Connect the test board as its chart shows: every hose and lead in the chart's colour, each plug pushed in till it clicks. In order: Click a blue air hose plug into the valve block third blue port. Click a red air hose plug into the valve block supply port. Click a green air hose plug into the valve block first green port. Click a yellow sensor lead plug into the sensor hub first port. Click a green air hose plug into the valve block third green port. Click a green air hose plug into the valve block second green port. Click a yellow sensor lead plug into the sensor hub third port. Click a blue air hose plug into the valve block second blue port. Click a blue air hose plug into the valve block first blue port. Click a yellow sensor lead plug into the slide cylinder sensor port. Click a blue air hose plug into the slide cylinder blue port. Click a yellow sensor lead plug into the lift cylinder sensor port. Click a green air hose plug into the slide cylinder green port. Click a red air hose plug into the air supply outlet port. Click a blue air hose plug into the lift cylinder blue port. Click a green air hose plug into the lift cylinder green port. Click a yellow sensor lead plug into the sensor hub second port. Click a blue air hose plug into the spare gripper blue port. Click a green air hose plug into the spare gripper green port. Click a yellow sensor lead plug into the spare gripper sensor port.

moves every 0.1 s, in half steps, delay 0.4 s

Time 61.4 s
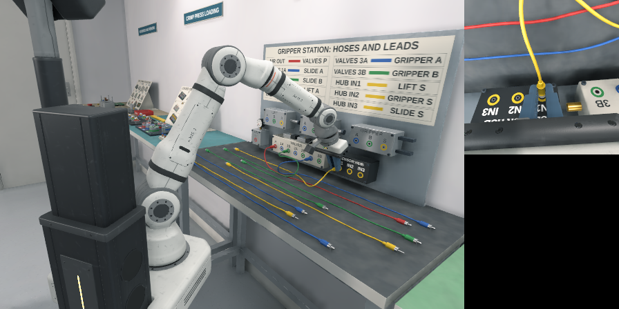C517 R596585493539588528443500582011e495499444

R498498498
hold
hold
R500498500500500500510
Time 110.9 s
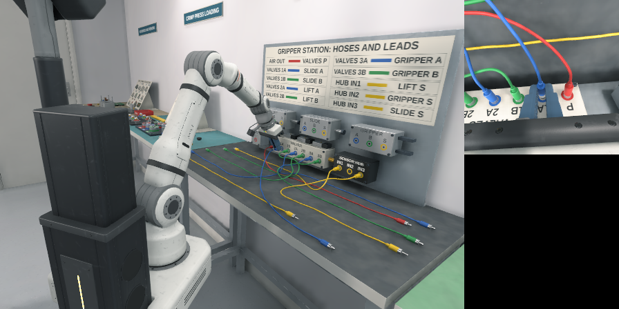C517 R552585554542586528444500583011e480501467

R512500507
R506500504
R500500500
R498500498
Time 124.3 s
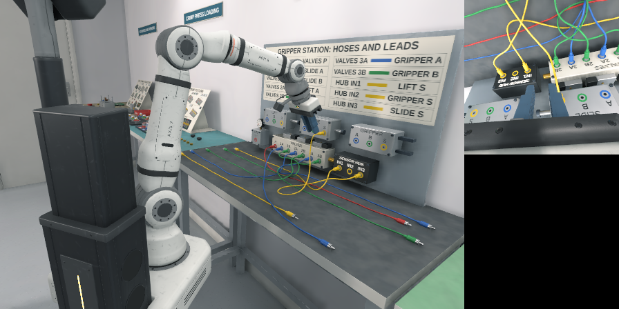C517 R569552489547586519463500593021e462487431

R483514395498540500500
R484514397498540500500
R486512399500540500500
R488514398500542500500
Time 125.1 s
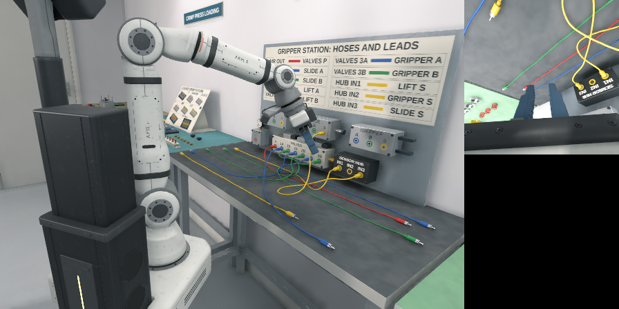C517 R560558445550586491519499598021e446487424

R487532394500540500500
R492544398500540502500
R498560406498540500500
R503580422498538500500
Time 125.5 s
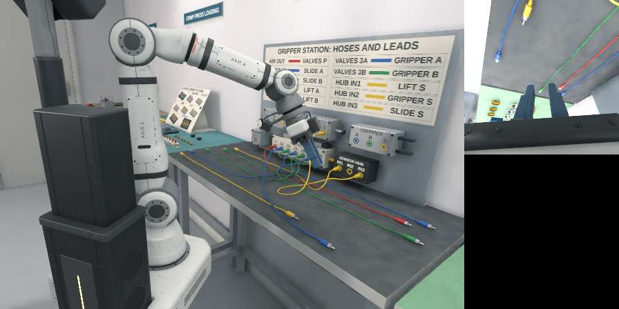C517 R557562424545586477546500589021e444487424

R503594440498536500500
R504592460498530500500
R503580480500522500500
R502554492500512500500
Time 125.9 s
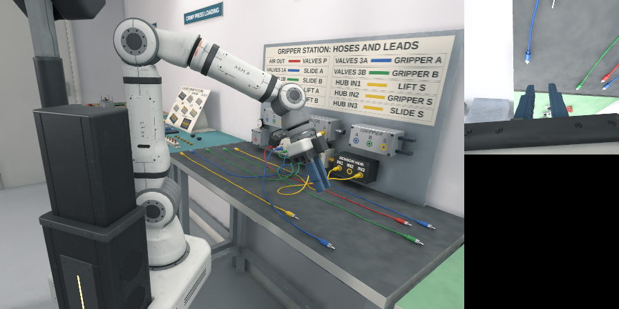C517 R556572404536586465569500572021e452487425

R500526496
hold
hold
hold
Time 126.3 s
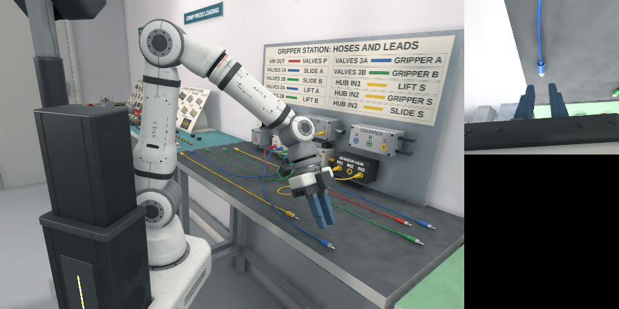C517 R557590397529587459582500557021e465488425

R504516502
R504534502500502502500
R504538500
R500528500
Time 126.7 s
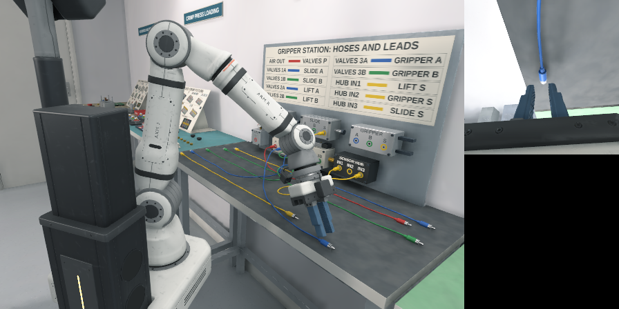C517 R557592397529586459582500557021e465488425

R500514500
hold
R500502500
R500502500502500500479
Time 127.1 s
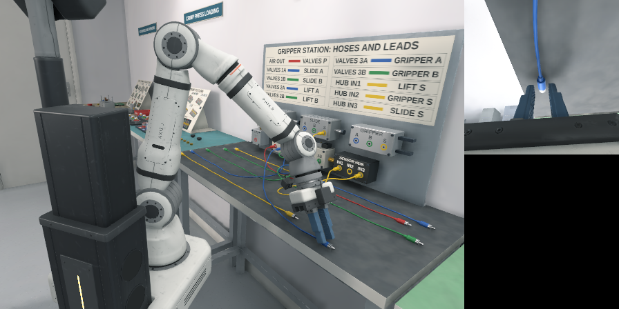C517 R557598397527587458583501556021e471489424

hold
R500502500500500500500
hold
hold
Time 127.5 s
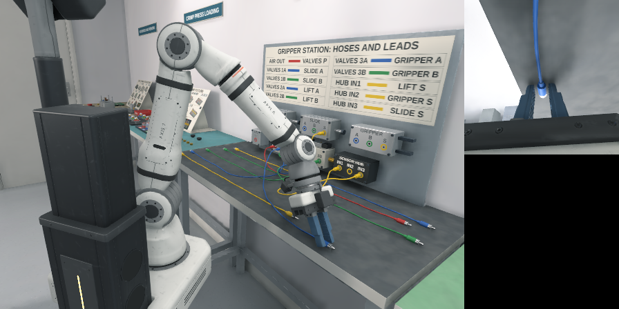C517 R557599397528587459583500556021e471489424

hold
hold
hold
R498478502500498500500
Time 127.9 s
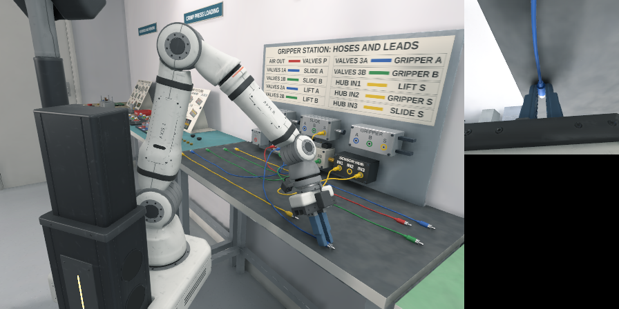C517 R558599397528587459583500556011e471489424

R498450506500494500500
R497418516500484500500
R495404530500476500500
R490400546500470500500
R491404560500468500500
R493420578500466502500
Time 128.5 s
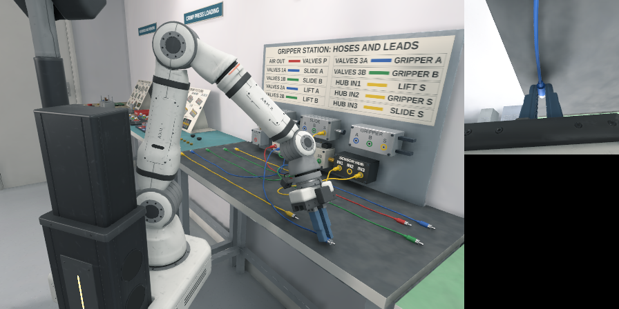C517 R557592398529587460581500559011e463487425

R496436594500464502500
R498454604502464500500
R501464610502462500500
R503474614502460500500
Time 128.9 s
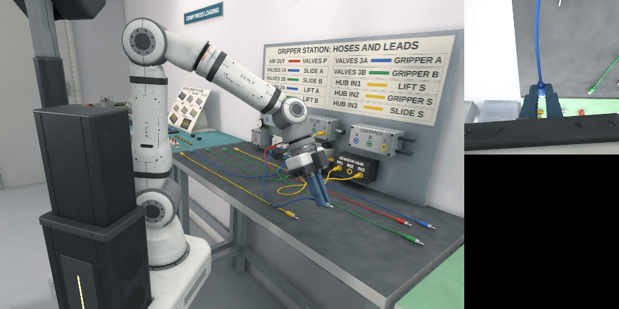C517 R555572408538587467566500575011e447487425

R505480616502460500500
R505484614502460500500
R507488612500460500500
R507490614500460500500
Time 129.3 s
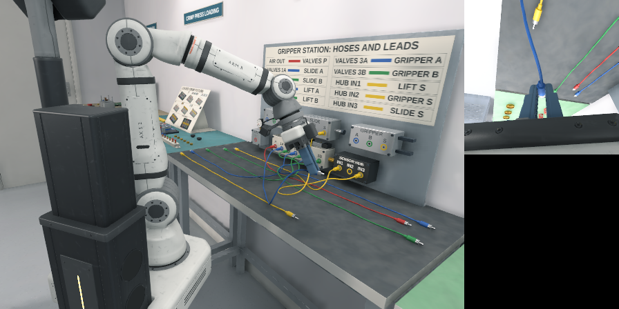C517 R555562430545587478544500590011e442487423

R507492614502462502500
R505492616502462502500
R507492616502460500500
R507492618502460500500
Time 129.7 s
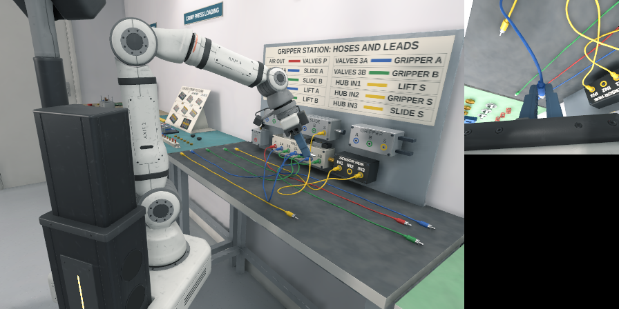C517 R556559454549587491516501599011e446487423

R505492618502460500500
R505492620500462500500
R507492620500464500500
R509494620502466500500
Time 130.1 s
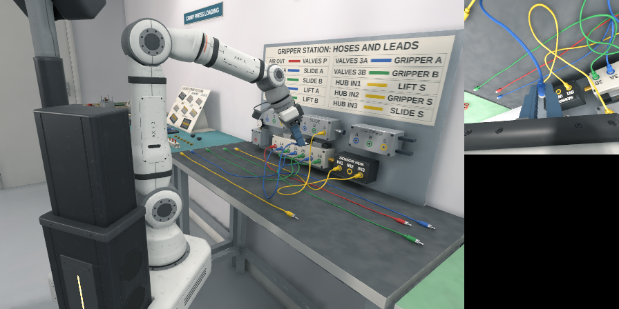C517 R557556477549587506488500599011e453487427

R513496616502468500500
R525502607502470500500
R538510594502474500500
R543516568
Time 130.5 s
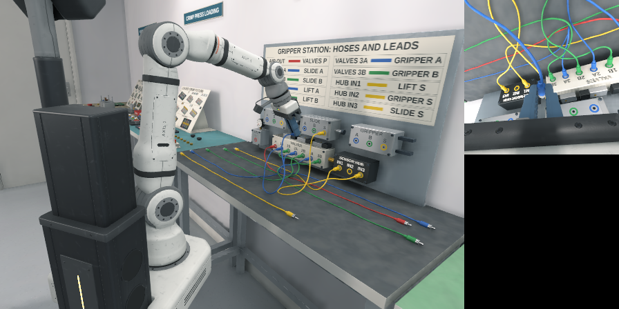C517 R558554502546587518462501593011e463488435

R536516544500494500500
R521512521
hold
R502500500
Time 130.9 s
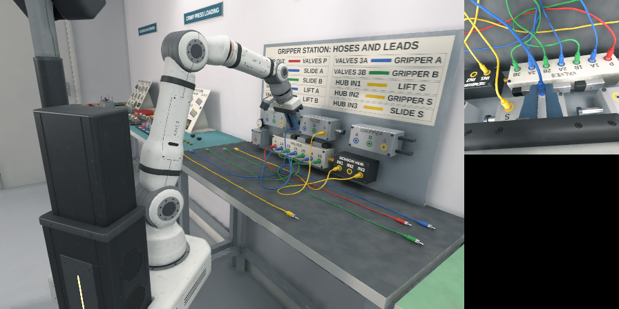C517 R563554523541587527444500583011e474492446

hold
hold
hold
hold
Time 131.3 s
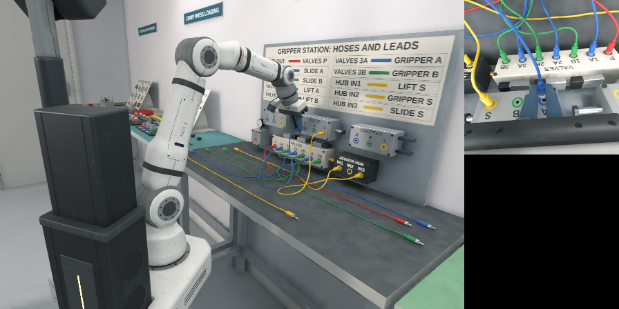C517 R567556527540587528443500582011e477493449

R502500504
R506500508500498500500
R508500508
R508498506
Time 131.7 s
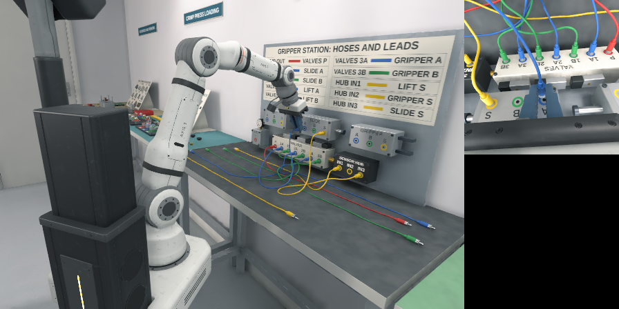C517 R567556527540587528443500582011e477493449

R506498506
R508500506
R512500507
R516500509
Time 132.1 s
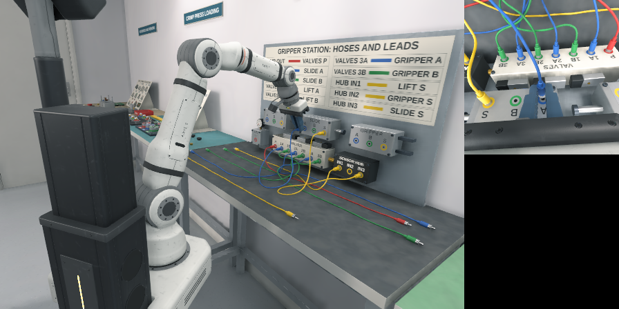C517 R569556529540587528443500582011e478494450

R519500511
R521502513
R521502513
hold
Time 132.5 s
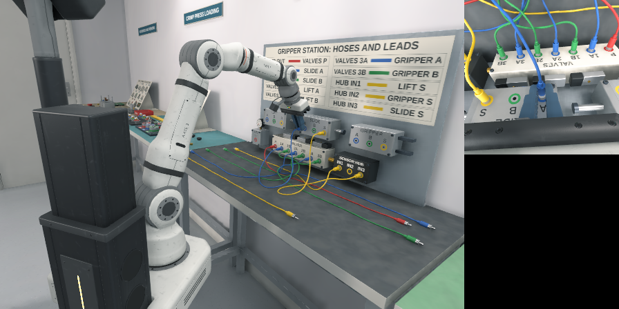C517 R570556530539588528443500582011e480495452

R506500504
R500500498
hold
R498500498
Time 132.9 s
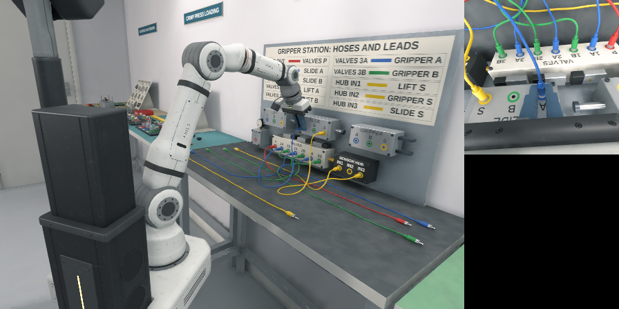C517 R571556530539588527443500582011e481496453

hold
hold
R500500498500500500510
R500500500
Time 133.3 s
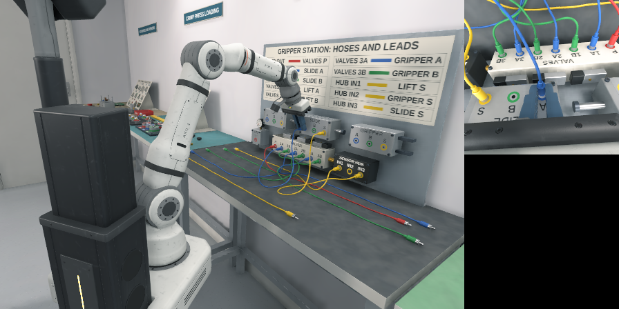C517 R571556530540587528443500582011e480495452

hold
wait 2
R498498498
R484488491
R463478482500496500500
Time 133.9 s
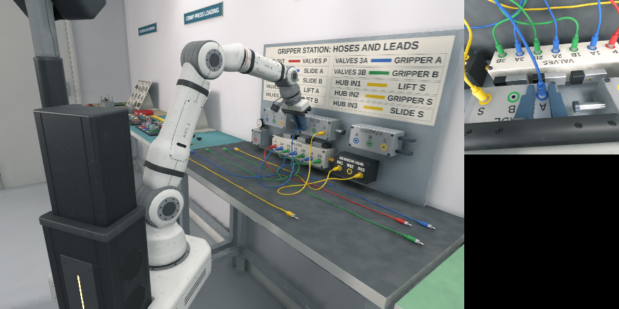C517 R571556530540587528443500582021e480495452

R433472477500486500500
R411476478500476500500
R397488490500468500500
R394502507500466500500
R403512532500464502500
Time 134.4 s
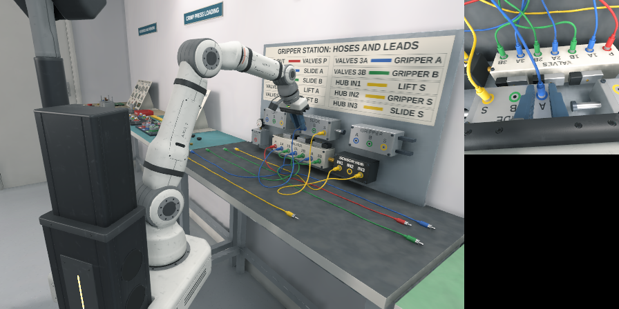C517 R566553528540587529441500581021e474492447

R412516552500462502500
R427516565500462502500
R435516573500462500500
R441516577500462500500
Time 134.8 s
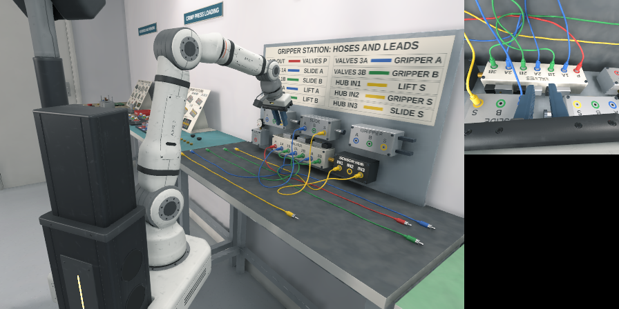C517 R544552527533587538424500565021e463488438

R445516578500462500500
R449516578500462502500
R453516578502462502500
R455516578502462500500
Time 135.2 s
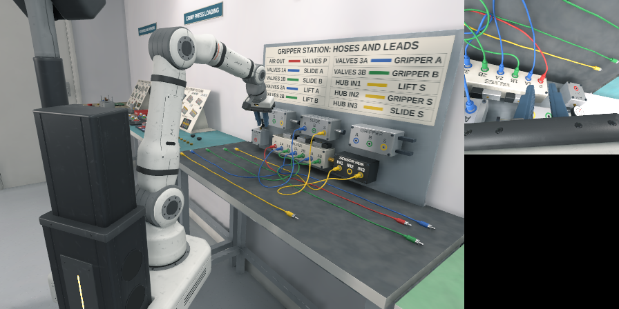C517 R529555541521587545409501542021e464489443

R455518578502464500500
R457522580502464500500
R461528582500462500500
R466534584500462502500
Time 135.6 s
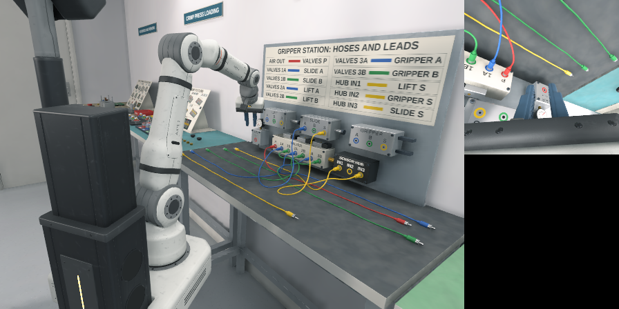C517 R519559557508587549401500516021e468492453

R472542583502462502500
R483554581502464500500
R493564574502464500500
R501578564502466500500
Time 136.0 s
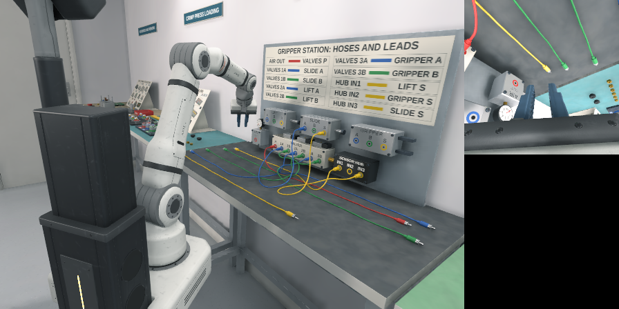C517 R510564574495587549401500488021e473499467

R504584550502470502500
R503576530502476500500
R503560514500484500500
R500532504500492500500
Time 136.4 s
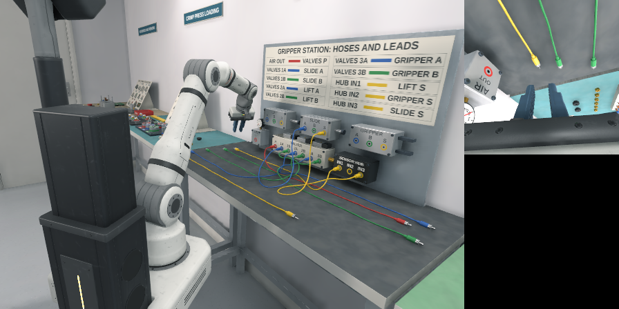C517 R507576591481587546407500462021e480511484

hold
hold
hold
hold
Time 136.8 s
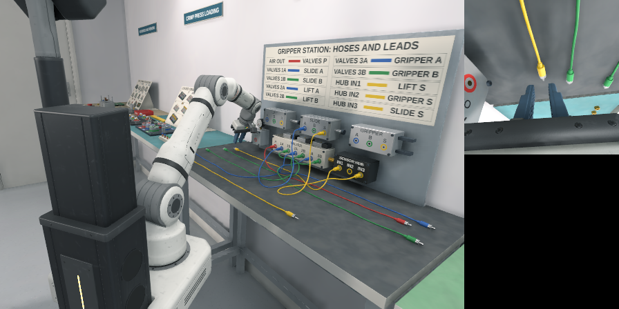C517 R508590597474587543414500448021e484519492

R498518498
R496534496
R496538498
R498528498
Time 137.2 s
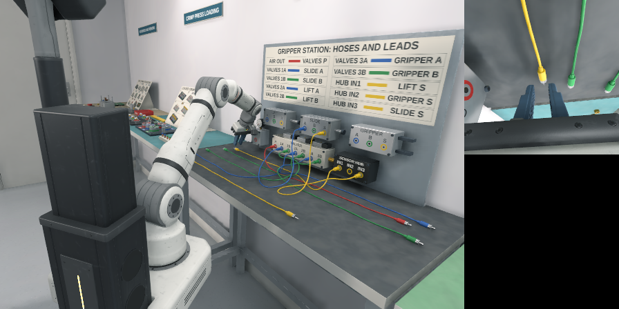C517 R508591597474587543415500448021e484519492

R500514500
hold
hold
R500502500500500500479
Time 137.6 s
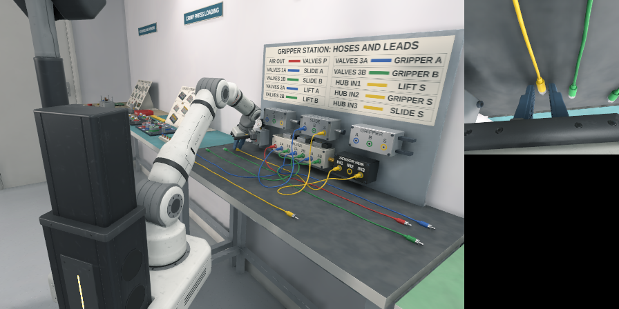C517 R507598597474587543415500448021e484520493

hold
hold
hold
hold
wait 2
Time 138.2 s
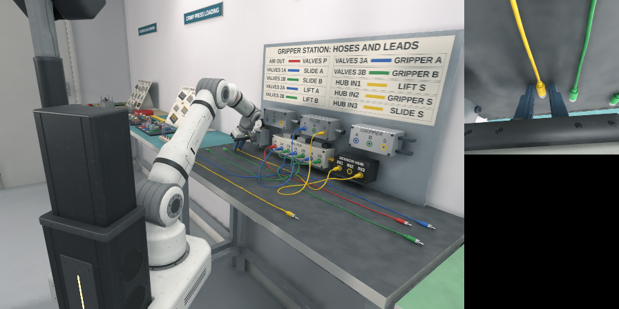C517 R507598597474587543415500448013e484520493

hold
R498478498500502500500
R498454494500508500500
R493432482500520500500
R489426468500530500500
R486432457500536500500
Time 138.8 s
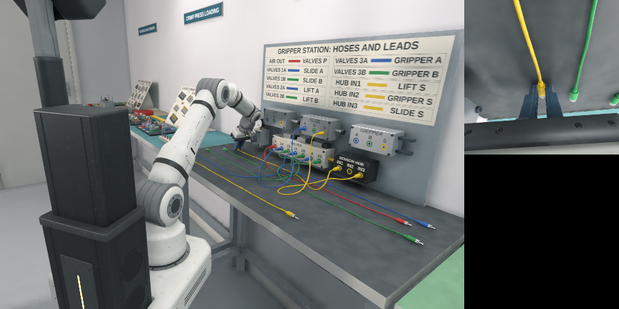C517 R507598597474587543414500448011e484520492

R488444446500536500500
R496456444500536500500
R503458442500536500500
R512460443498538500500
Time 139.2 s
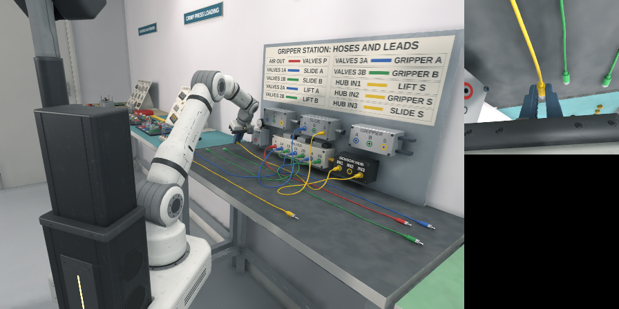C517 R506584592481586547407500463011e478509482

R518462445498538500500
R520464447498536500500
R522466447500536500500
R524466449500538500500
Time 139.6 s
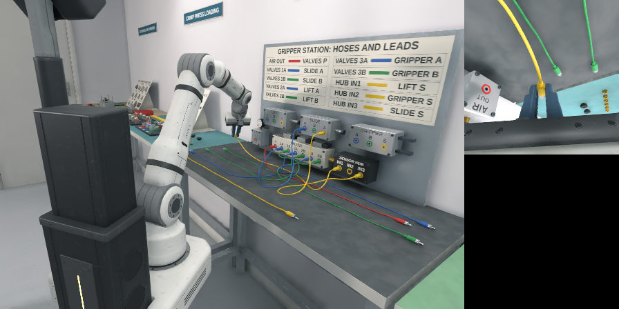C517 R505575580494586550401500489011e471499469

R526466449500538500500
R528466451498536500500
R530468451498536500500
R536468450498538500500
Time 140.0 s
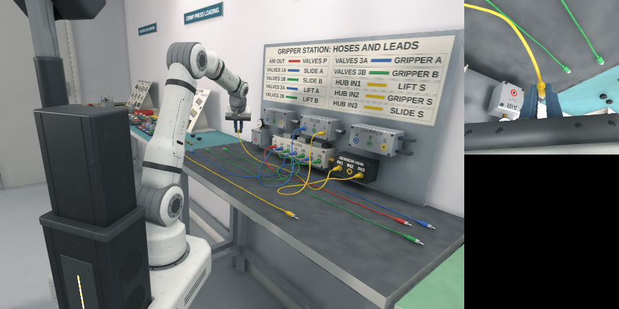C517 R509568569508586550401500516011e467493458

R540468452500538500500
R548470458500538500500
R556474464500538500500
R569482479500536498500
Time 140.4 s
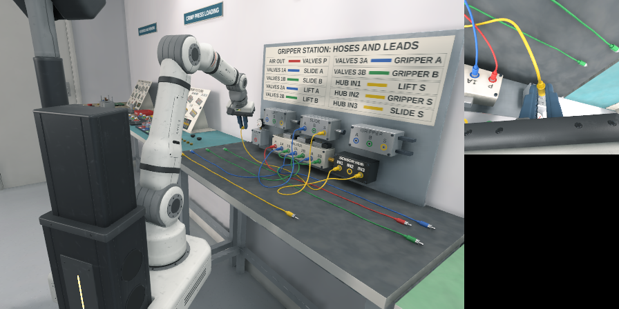C517 R515561558521587546409500542011e463491450

R578490493498536498500
R580502509498536500500
R579510519500534500500
R565514523500520498500
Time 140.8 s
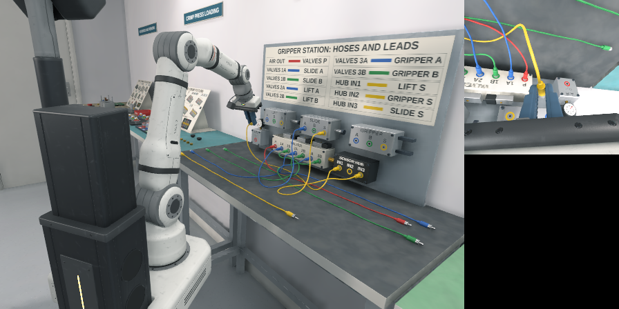C517 R526555550532586539424499565011e464490448

R545514522
R523506513
R508500504502500500500
hold
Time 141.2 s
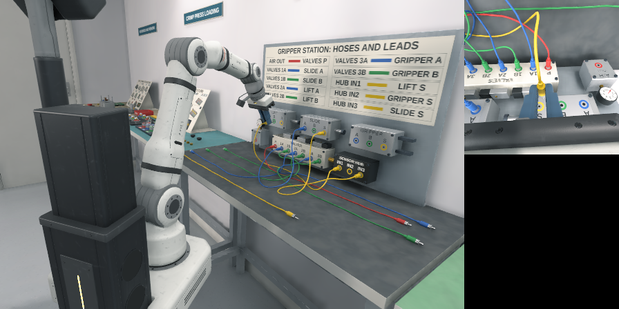C517 R543555552540587529443500582011e472495459

hold
R504498504
R508494508
R510496508
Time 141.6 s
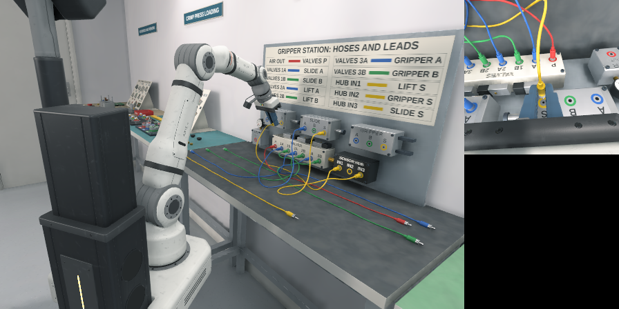C517 R547557554541586529443500582011e474496461

R508498506
R508500506
R508500506
R512500507
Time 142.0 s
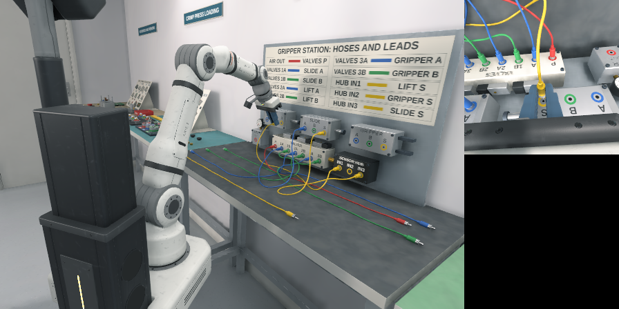C517 R548556555541587529443500582011e475497462

R517500511
R521500513
R521500513500500498500
R521502513
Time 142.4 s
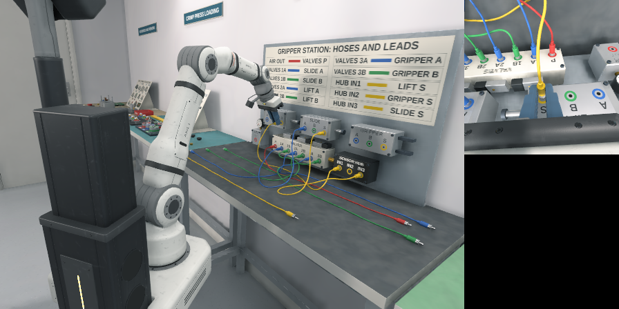C517 R550556556541587529443500582011e476498463

hold
R506500504
R500500498
R498500498
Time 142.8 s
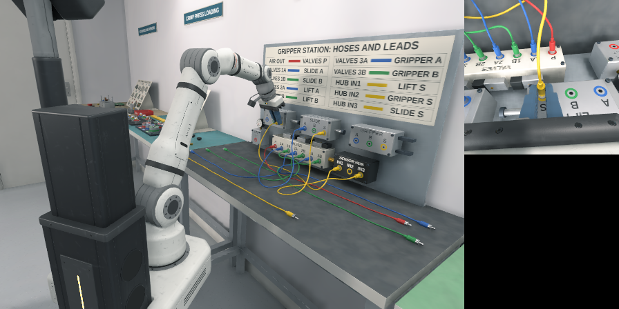C517 R552556558540587527444500583011e478499466

R498500498
hold
hold
R500500498500500500510
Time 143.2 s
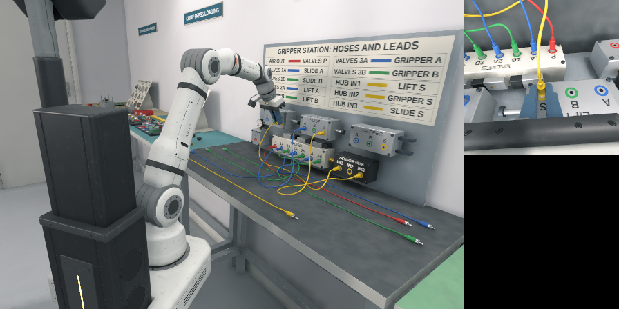C517 R552556558541587528443500582011e477499465

R500500500
hold
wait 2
R498498498
R484488491
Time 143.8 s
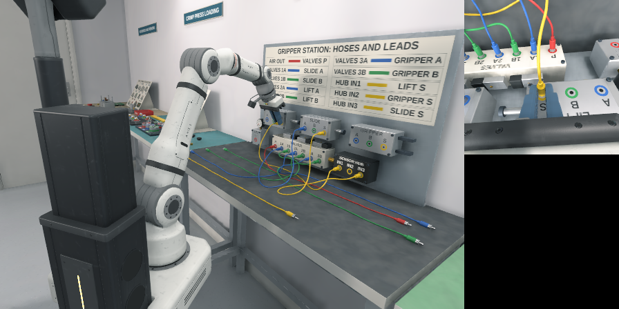C517 R552556558542586528443500582016e477499465

R465478479500496500500
R439472473500484500500
R421476471500472502500
R413486478500464502500
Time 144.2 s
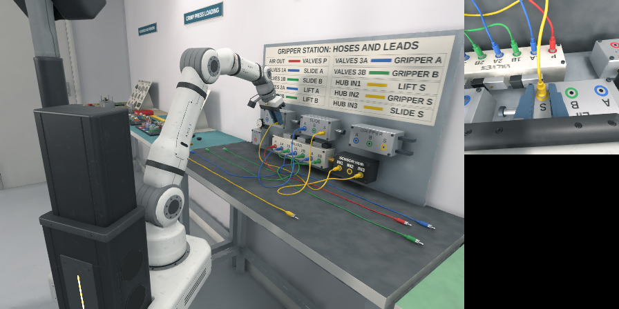C517 R551556557542586528443500582021e476498464

R415498488500462500500
R420510505500462500500
R427514523498464500500
R438516539498464502500
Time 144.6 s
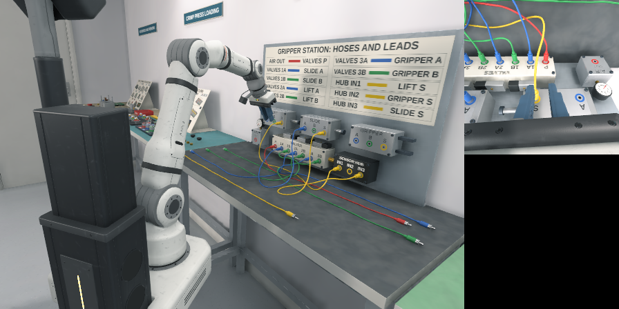C517 R536551552536586535430500571021e468492453

R444518548500462502500
R452518554500462502500
R456516556500464500500
R462516558500464500500
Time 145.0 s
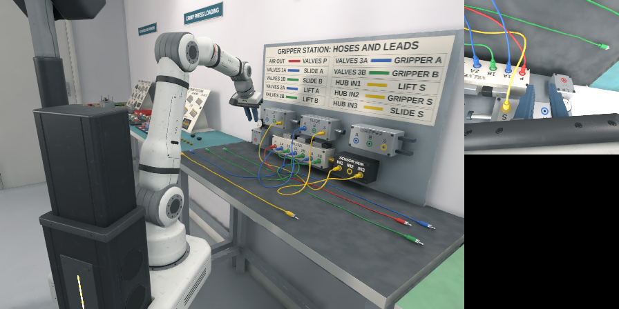C517 R520554556525587543413501550021e464491450

R464516558502462500500
R466520557502462502500
R465522560500464502500
R465524560500464500500
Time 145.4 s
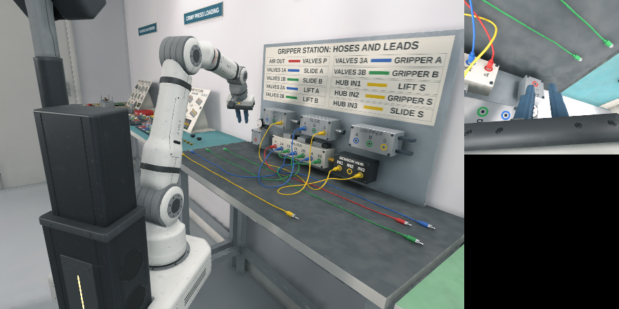C517 R511557567513587548403501525021e466493457

R464528558500462500500
R468536553502462500500
R468544549502464500500
R470554541500464500500
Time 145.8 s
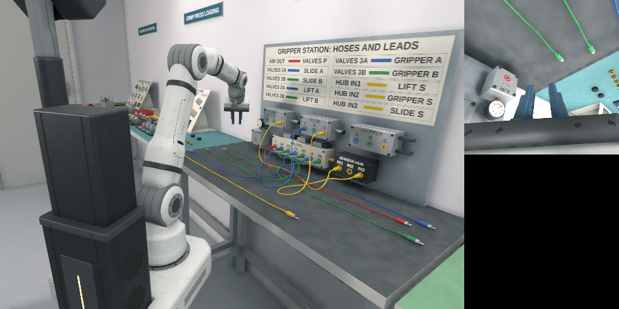C517 R504562580499587549400500498021e469498467

R471564535500462502500
R479576527500464502500
R483580519502466500500
R488574509502472500500
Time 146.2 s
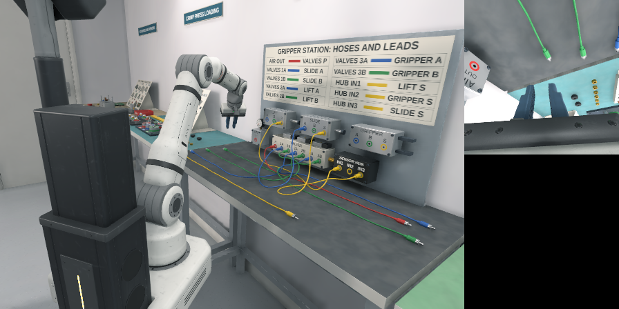C517 R497571590486587547404500471021e472504478

R494560502500480500500
R498534500500490500500
R498512500500496500500
hold
